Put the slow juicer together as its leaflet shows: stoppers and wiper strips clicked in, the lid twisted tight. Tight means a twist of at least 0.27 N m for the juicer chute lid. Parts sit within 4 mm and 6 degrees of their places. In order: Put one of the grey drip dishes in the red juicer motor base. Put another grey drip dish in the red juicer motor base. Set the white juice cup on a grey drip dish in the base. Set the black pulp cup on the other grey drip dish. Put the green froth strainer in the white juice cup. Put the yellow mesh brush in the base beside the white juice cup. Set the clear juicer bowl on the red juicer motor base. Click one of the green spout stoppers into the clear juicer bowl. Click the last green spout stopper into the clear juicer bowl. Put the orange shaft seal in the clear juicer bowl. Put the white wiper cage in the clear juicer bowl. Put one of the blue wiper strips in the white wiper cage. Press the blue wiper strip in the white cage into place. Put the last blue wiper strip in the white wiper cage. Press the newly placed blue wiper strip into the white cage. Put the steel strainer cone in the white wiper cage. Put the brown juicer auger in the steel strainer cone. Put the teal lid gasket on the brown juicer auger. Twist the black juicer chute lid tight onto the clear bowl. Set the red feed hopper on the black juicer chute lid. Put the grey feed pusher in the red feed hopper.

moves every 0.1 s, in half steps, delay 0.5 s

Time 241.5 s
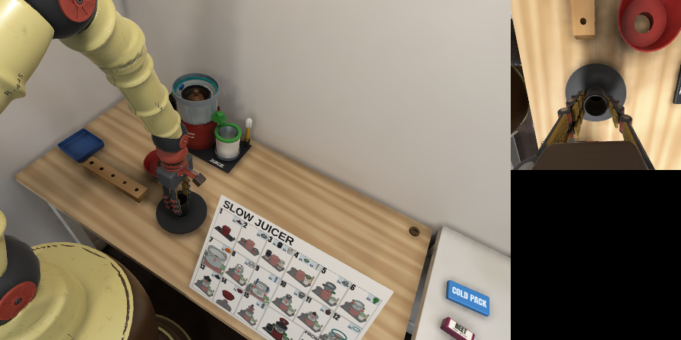C551 R465706383500600500549500587045e446542343

R500410556
R500410559
R500410559501498502500
R500412556
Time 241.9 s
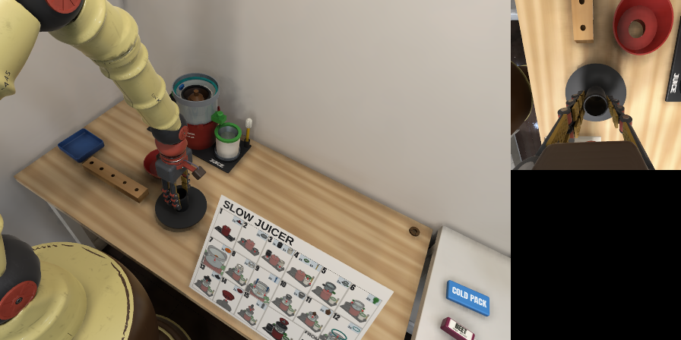C551 R465696386500600500549500587045e442535338

R499410554
R499410554
R500412556502498499500
R501416560
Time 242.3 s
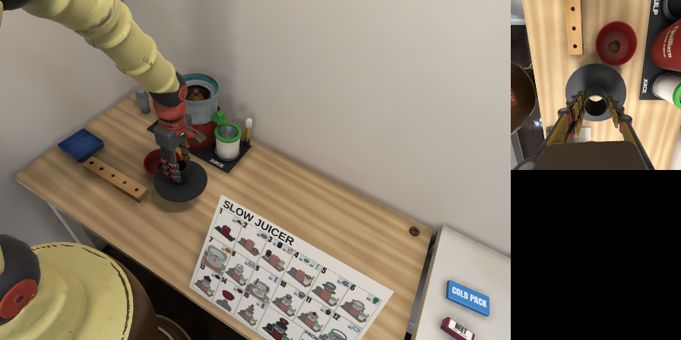C551 R465678398500600500548500588045e437529334

R500420566
R501432575501498502500
R500446583
R499464592501498502500
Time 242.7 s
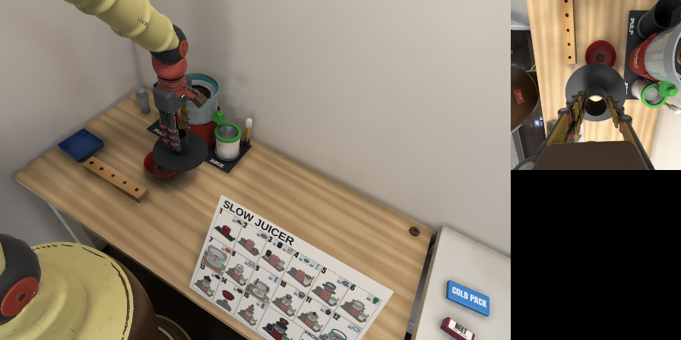C551 R464658411500600500547500588045e435525333

R498476597502498499500
R498486594
R498492584503498500500
R501500560
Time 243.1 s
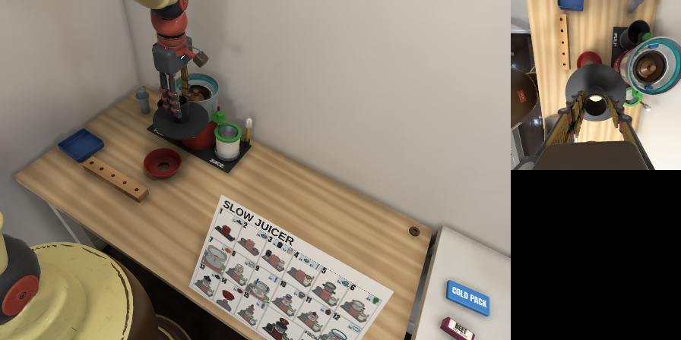C551 R464643426500600500546500589045e435526339

R502504538504498499500
R502506516
R501504504
hold
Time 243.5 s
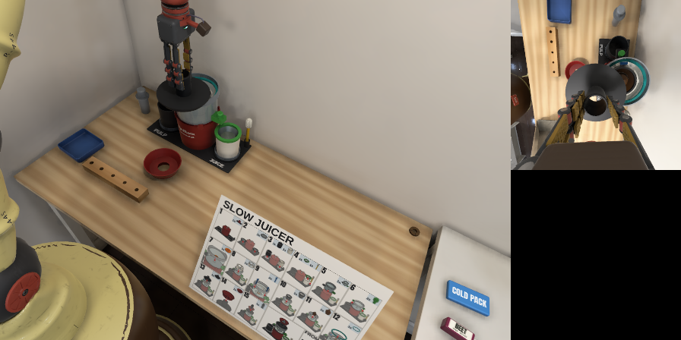C551 R464639448500600500545500590045e436535354

R500498497
hold
hold
R512500514
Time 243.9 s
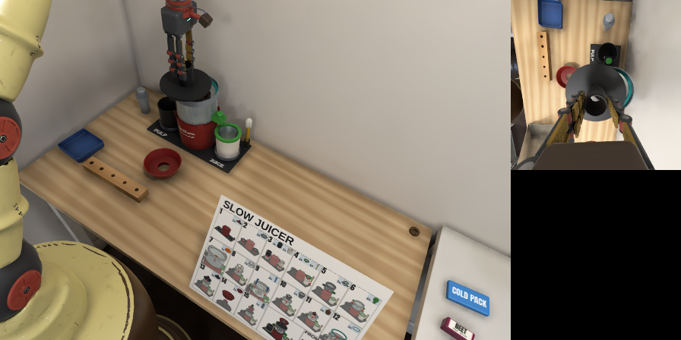C551 R464641456500600501543499590045e437538358

R524506530498500501500
R530514535497500500500
R529518534
R517520517
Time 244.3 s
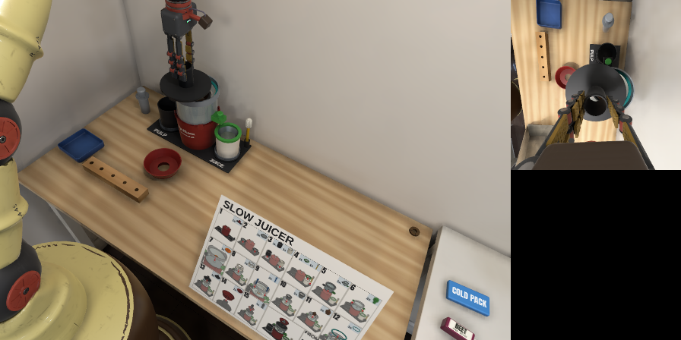C551 R464641456500600501543499590045e437538358

R506518501
R500514493
R499508496
hold
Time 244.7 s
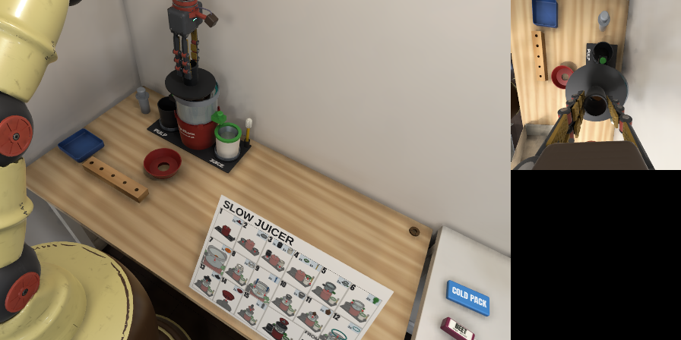C551 R468644463500600499543500590045e440546366

hold
hold
R500506497500512500500
R500506497500524500500
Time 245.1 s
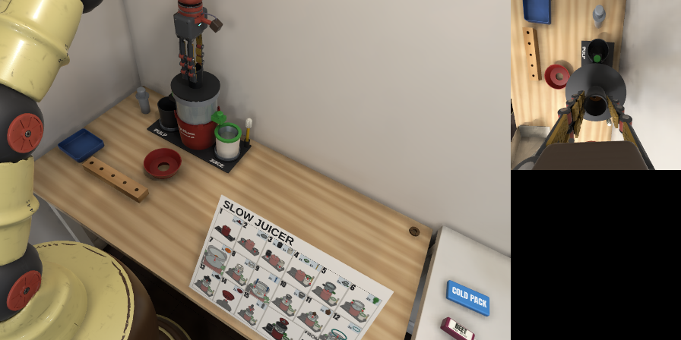C551 R470648464501600500543500590045e441547367

R500506497500540500500
R499506496502556499500
R499506496502572499500
R499506496502582499500
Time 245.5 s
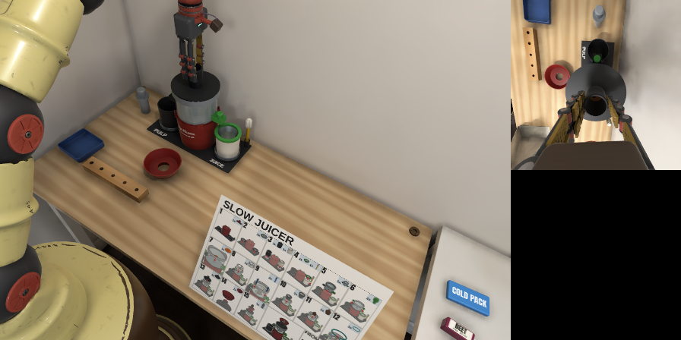C551 R470648464501600500546500589045e441548368

R498506494502586499500
R498506494502588499500
R497504495500588497500
R497504495500588497500
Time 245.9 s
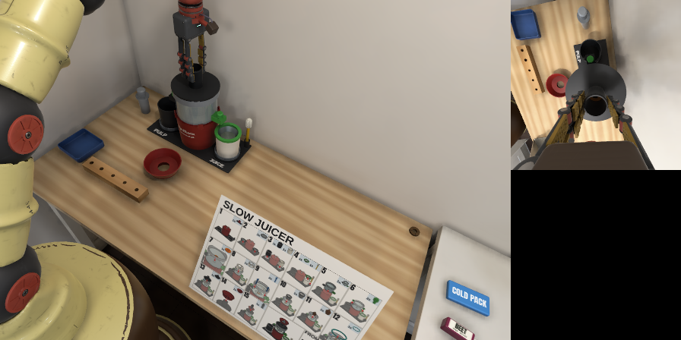C551 R470648464500600500577500563045e441548368

R497504495500588497500
R497504495502588499500
R498504497500588500500
R498504497500588500500
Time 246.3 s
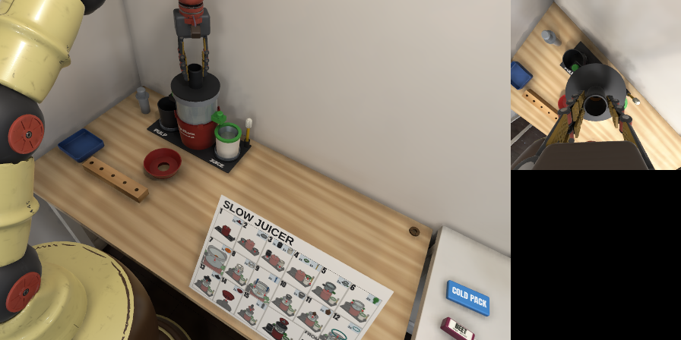C551 R470648464500600500599500511045e441548367

R498504497499588498500
R496502498499588498500
R496502498499588498500
R498502497500586500500
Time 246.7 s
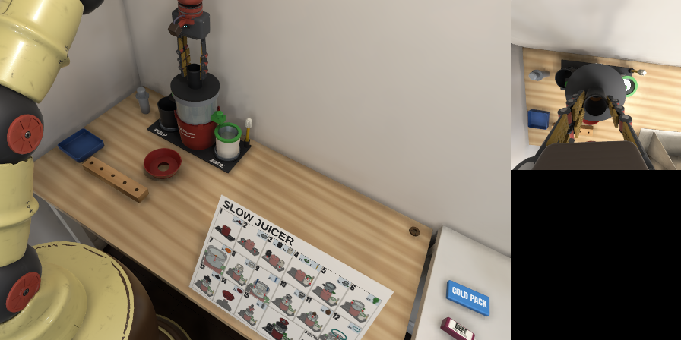C551 R470648464500600500581500441045e441548367

R498502497500578500500
R498502497500570500500
R498502497500564500500
R499502498500562500500
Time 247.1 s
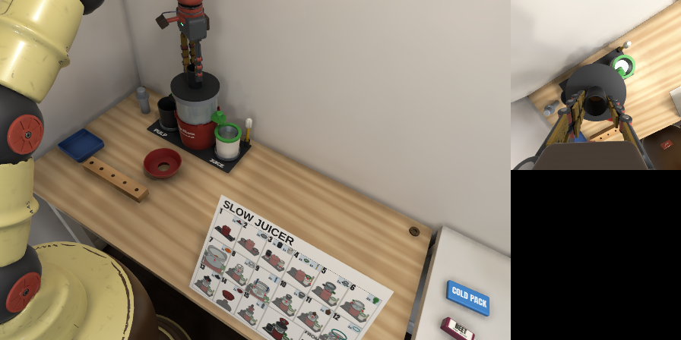C551 R470648464501600500536500407045e441548367

R499500496500558500500
R499500496500550500500
R500500497498540501500
R500498497498532501500
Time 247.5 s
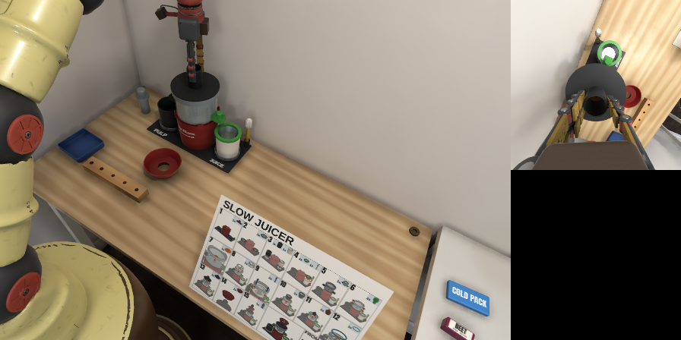C551 R469648464501600500480501402045e441548367

R500498497500520500500
hold
hold
R501500494500506500515
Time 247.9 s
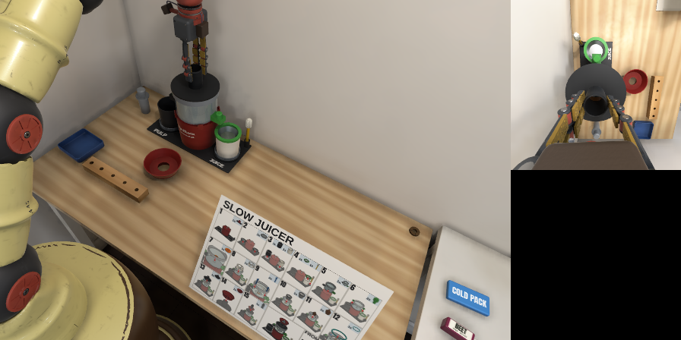C551 R469649464501600500444501417046e441548367

hold
R501500494500504500500
hold
hold
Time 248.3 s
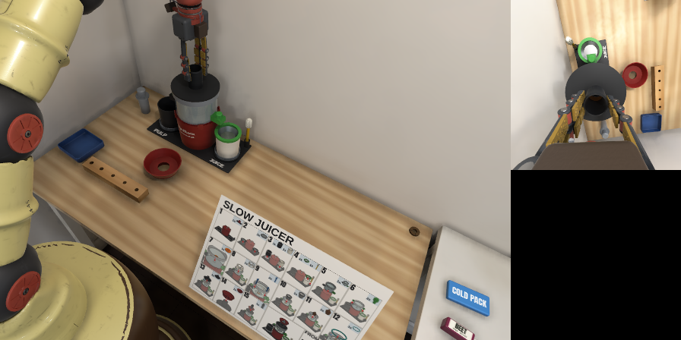C551 R469649465501600500438501421045e441548367

hold
hold
hold
R500492497
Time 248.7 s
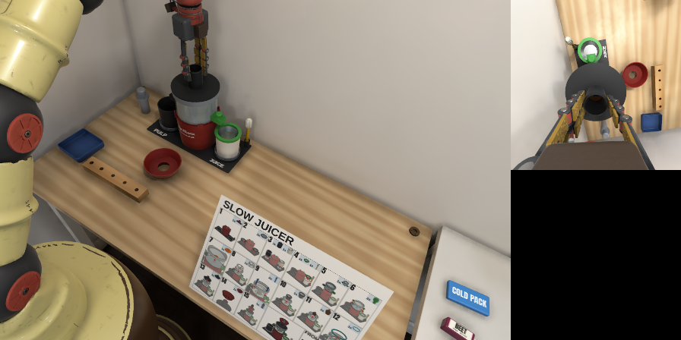C551 R469649465501600500438501422046e441548367

R502476499
R500458497500500500540
R497434490500500500540
R488424476500500500540
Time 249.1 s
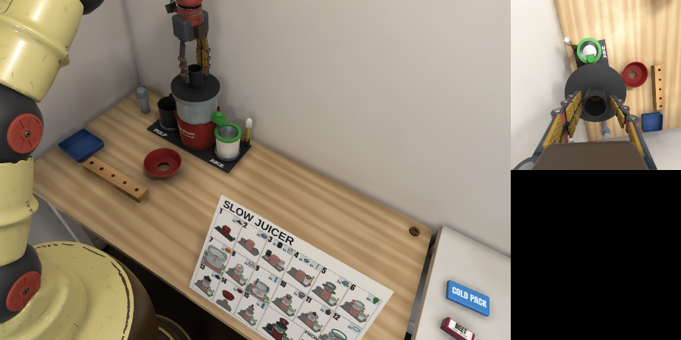C551 R469649464501600500436501423060e441548367

R471450449501502502540
R453490423501504502540
R445514412498504501540
R445518412498504501540
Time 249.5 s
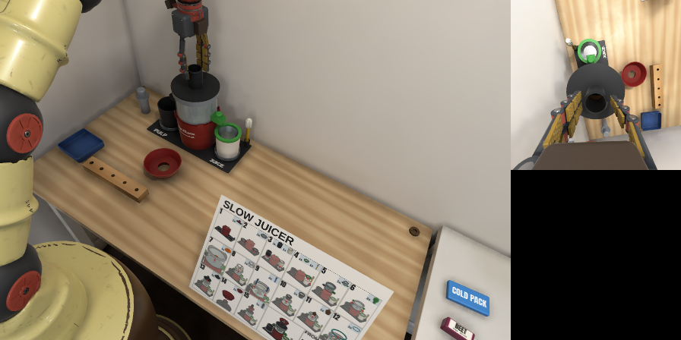C551 R469644464501600500436501423060e440545365

R448522412498504501540
R450526415498502501540
R454544425498502501540
R463566438
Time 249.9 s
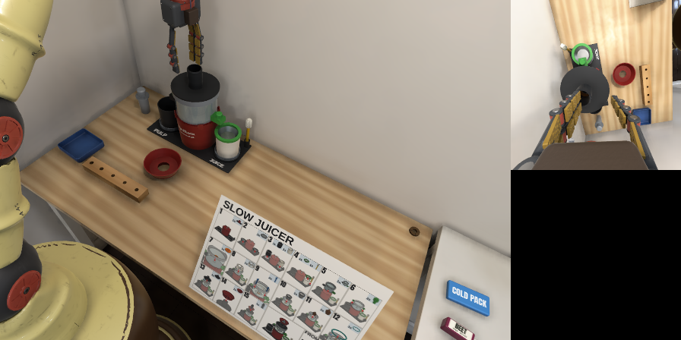C551 R462636452501600501435501424071e435534353

R478584459498502501500
R489594478
R495600486
R496600488
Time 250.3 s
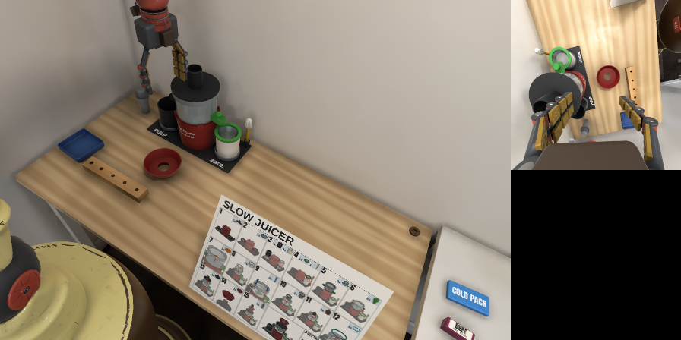C551 R449644432501600501433501426109e429527341

R496598488
R497596490
R498590494
R499586496
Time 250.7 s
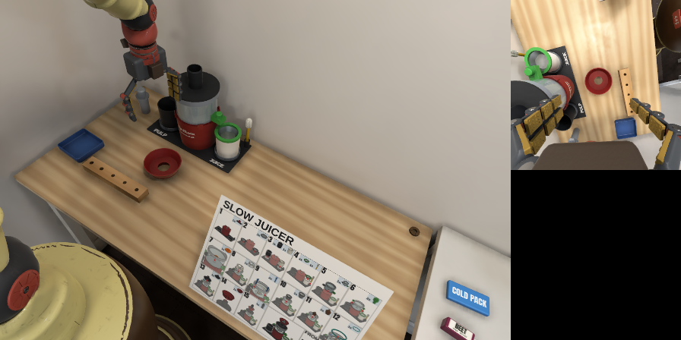C551 R445662427500600500433500426132e429532346

R500580497
R501576494
R502558496
R502540496
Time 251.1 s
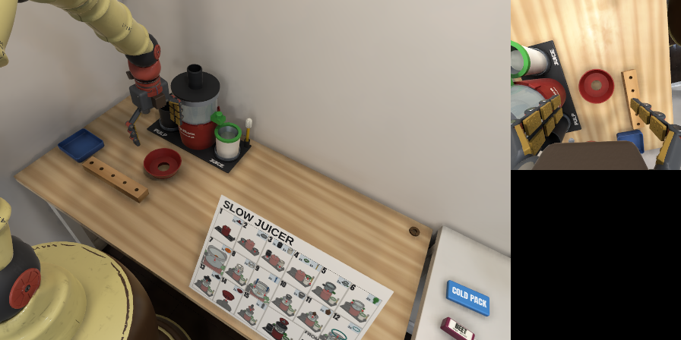C551 R444685425500600499433499426132e431541355

R502522499
R500512497
hold
hold
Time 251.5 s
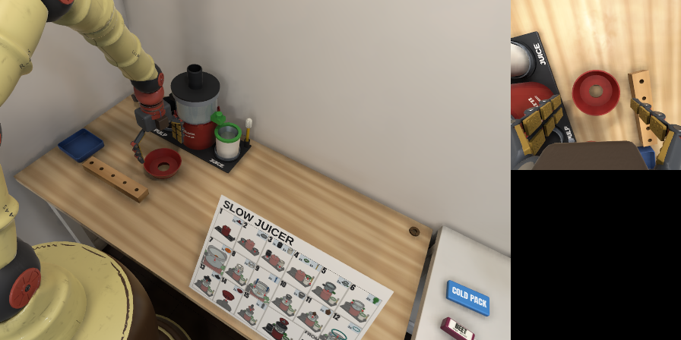C551 R444703425500600499433499426132e432551363

hold
hold
hold
R502496499
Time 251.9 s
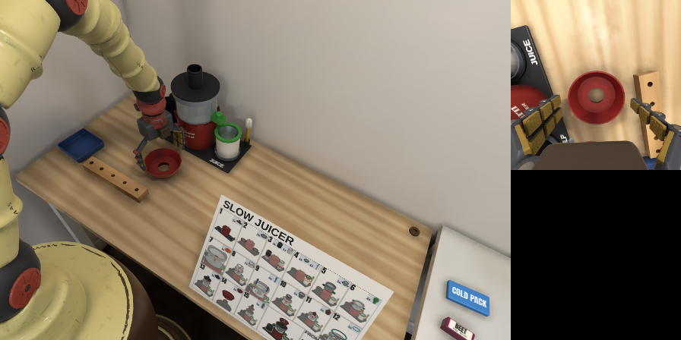C551 R444708425500600500433500426132e433554365

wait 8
R502510496
R501522494
R501526494
R502520496
R502514496
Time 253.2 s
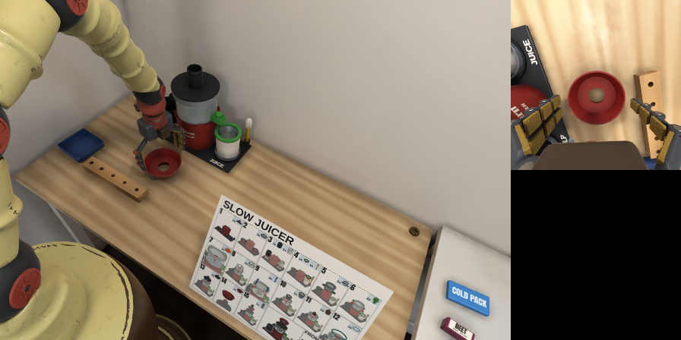C551 R444708425500600500433500426132e433554365

R500506497
R500502497
hold
hold
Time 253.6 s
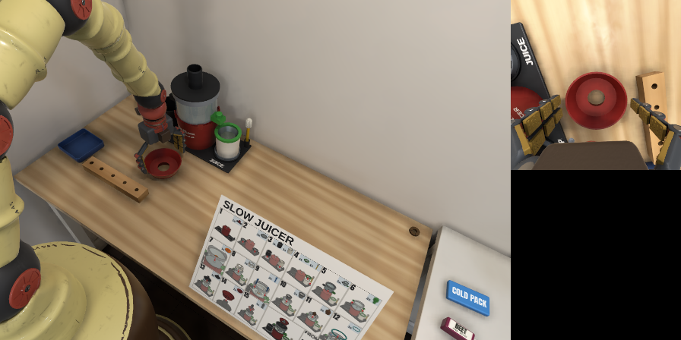C551 R445713425500600500433500426132e433557367

R500496497500502500481
hold
hold
hold
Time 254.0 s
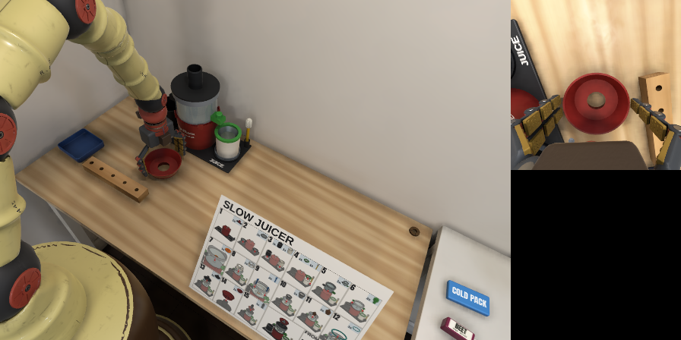C551 R445715425500600500433500426132e433558368

hold
hold
hold
hold
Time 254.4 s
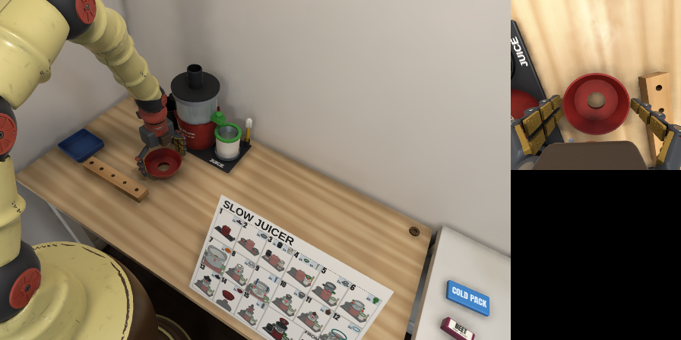C551 R445715425500600500432500427132e433558368

hold
R500498497501500502490
hold
hold
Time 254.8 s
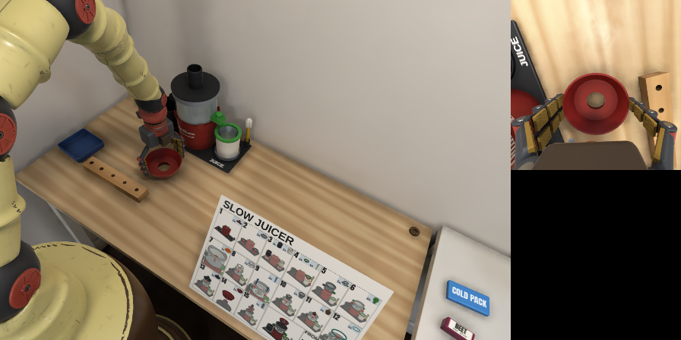C551 R445715425500600500432500427120e433558368

hold
hold
hold
hold
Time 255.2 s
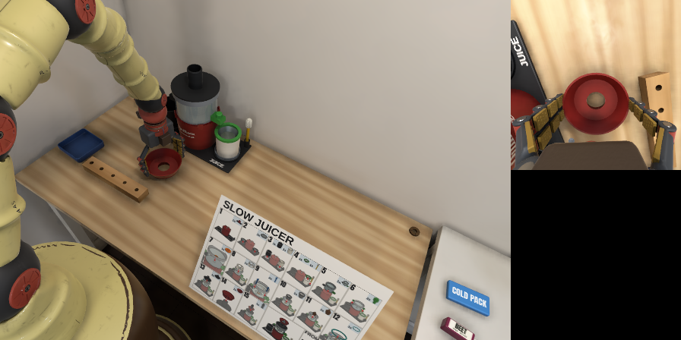C551 R445715425500600500432500427120e433558368

R500478497
R502454499
R503422500
R500404497
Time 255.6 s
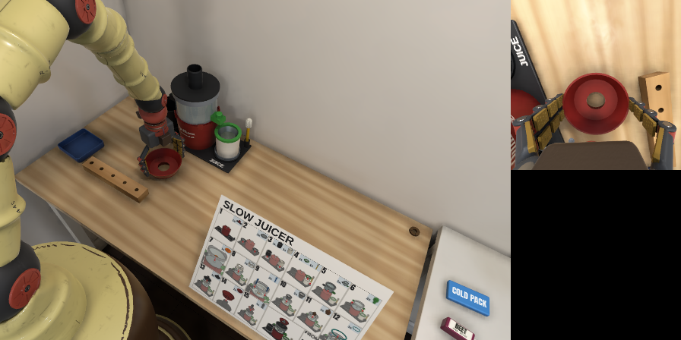C551 R445715425500600500432500427120e433558368

R500392497
R502388499
R502388499
R501388502
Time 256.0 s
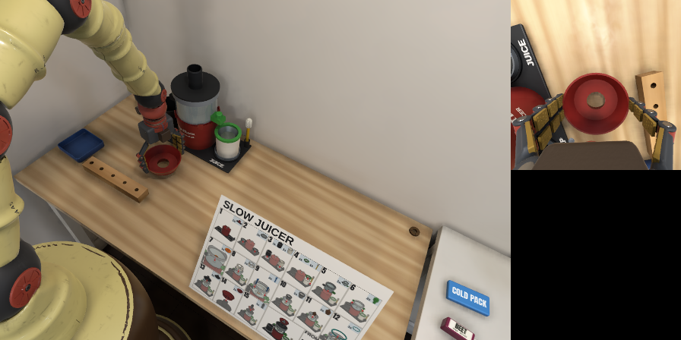C551 R445706425500600501432500427120e433552363

R500388500
R502386499
R505386504
R510390510
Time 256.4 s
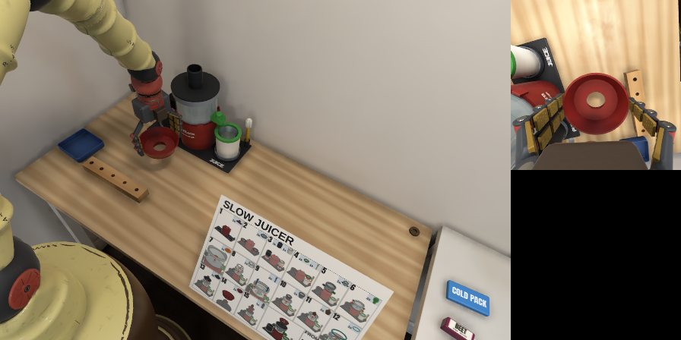C551 R445683425500600501432501427120e431538352

R521402534
R535416556
R546430573500498500500
R551440576
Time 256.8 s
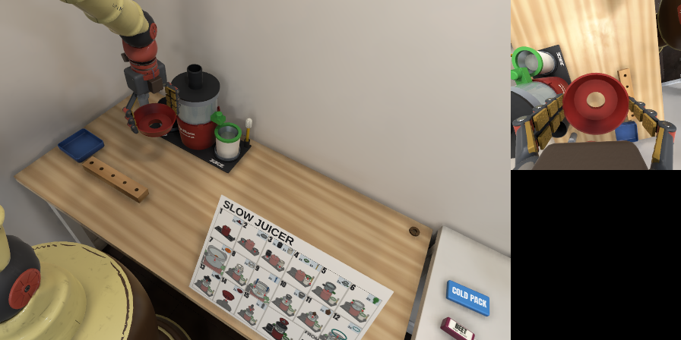C551 R445659425500600501432500427120e428528341

R554450580502500499500
R553458582
R553470582
R551482576
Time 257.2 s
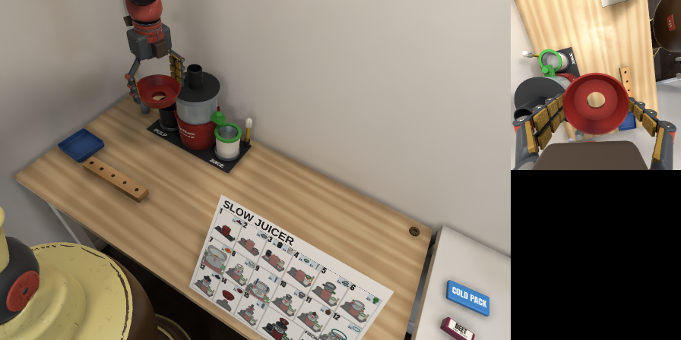C551 R451641436500600500432500426120e430528343

R542496559
R527504538
R514506517
R505504504
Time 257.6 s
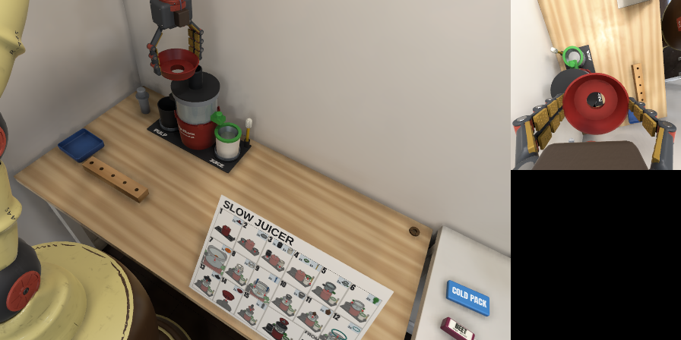C551 R463632454500600500432500426120e436536356

hold
hold
hold
hold
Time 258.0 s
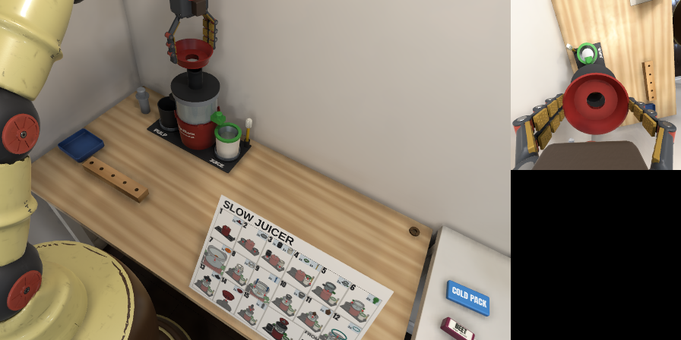C551 R469633464500600500432500426120e440543364

hold
hold
hold
hold
